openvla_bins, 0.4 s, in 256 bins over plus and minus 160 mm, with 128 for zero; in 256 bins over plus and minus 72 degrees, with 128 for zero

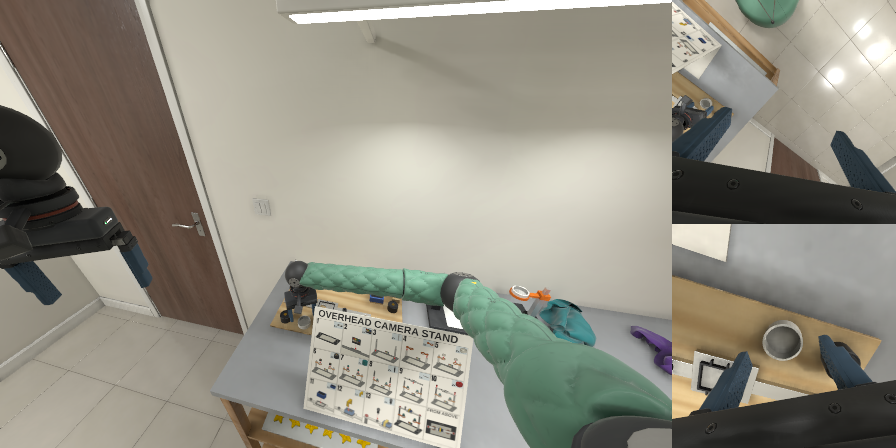R -126 349 857, 0 87 50, -95 15 -26, 74. L -369 96 348, 0 87 50, -96 14 -25, 110. Base. Camera 797, 0 -86 -50

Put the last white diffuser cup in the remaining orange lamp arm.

128 129 129 128 128 128 172 128 128 128 128 128 128 255 128 128 128
